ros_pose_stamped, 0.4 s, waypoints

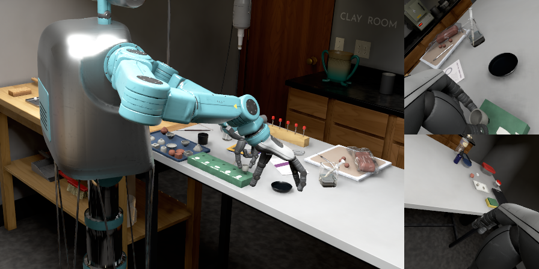R 323 -504 222, 0 1 -100, 91 -42 0, 96, tips 15 -12 123, 21 106 124, 4 106 125. L 490 -50 60, -8 -9 -99, -100 5 7, 13, tips 15 -27 124, 15 -65 125, 7 -44 72. Base. Camera -394 -1588 829, 39 85 -35, 91 -41 4
right_pose: {position: {x: 0.3233, y: -0.5041, z: 0.2217}, orientation: {x: -0.843, y: -0.538, z: -0.002, w: 0.003}}
right_gripper: {position: 0.0960}
right_thumb: {thumb_x: 0.0150, thumb_y: -0.0120, thumb_z: 0.1231}
right_index: {index_x: 0.0212, index_y: 0.1056, index_z: 0.1242}
right_middle: {middle_x: 0.0040, middle_y: 0.1063, middle_z: 0.1253}
left_pose: {position: {x: 0.4901, y: -0.0504, z: 0.0598}, orientation: {x: 0.690, y: -0.721, z: 0.007, w: 0.060}}
left_gripper: {position: 0.0127}
left_thumb: {thumb_x: 0.0148, thumb_y: -0.0268, thumb_z: 0.1243}
left_index: {index_x: 0.0150, index_y: -0.0649, index_z: 0.1252}
left_middle: {middle_x: 0.0066, middle_y: -0.0441, middle_z: 0.0715}
base: {forward: 0.0000, left: 0.0000, turn_left: 0.000}

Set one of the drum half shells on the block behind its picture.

right_pose: {position: {x: 0.3234, y: -0.5045, z: 0.2227}, orientation: {x: -0.843, y: -0.538, z: -0.002, w: 0.003}}
left_pose: {position: {x: 0.4893, y: -0.0522, z: 0.0578}, orientation: {x: 0.692, y: -0.720, z: 0.008, w: 0.060}}
left_gripper: {position: 0.0088}
left_thumb: {thumb_x: 0.0150, thumb_y: -0.0283, thumb_z: 0.1245}
left_index: {index_x: 0.0150, index_y: -0.0627, index_z: 0.1246}
left_middle: {middle_x: 0.0065, middle_y: -0.0440, middle_z: 0.0719}
base: {forward: 0.0004, left: 0.0004, turn_left: 0.000}
